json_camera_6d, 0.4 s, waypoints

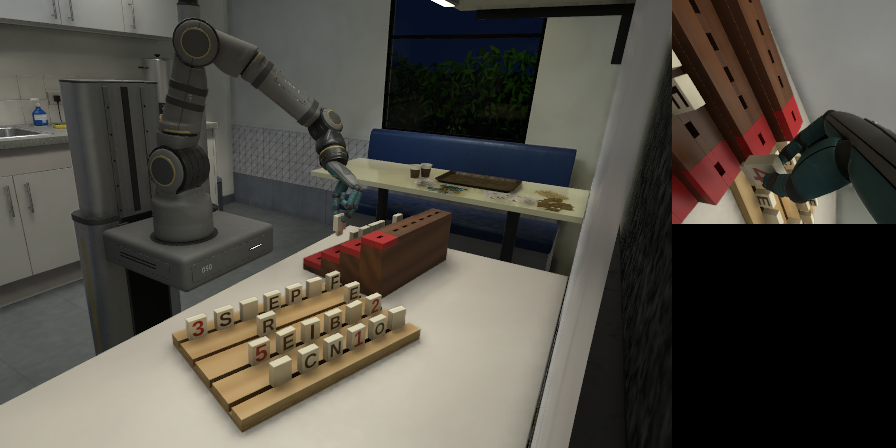R 9 -17 924, -29 96 -1, 76 22 -61, 2, tips 12 29 104, 13 50 105, 6 37 54. Base. Camera 1274, 4 -95 -32
{"arm": {"position": [0.009, -0.017, 0.924], "rotation": [0.579, 0.182, 0.795, 0.762, 0.224, -0.607], "gripper": 0.002, "thumb": [0.012, 0.029, 0.104], "index": [0.013, 0.050, 0.105], "middle": [0.006, 0.037, 0.054]}, "base": [0.000, 0.000, 0.000]}

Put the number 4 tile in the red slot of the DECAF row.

{"arm": {"position": [0.007, 0.017, 0.935], "rotation": [0.596, 0.178, 0.783, 0.751, 0.220, -0.622], "gripper": 0.000, "thumb": [0.014, 0.037, 0.102], "index": [0.014, 0.043, 0.103], "middle": [0.006, 0.037, 0.054]}, "base": [0.000, 0.000, 0.000]}
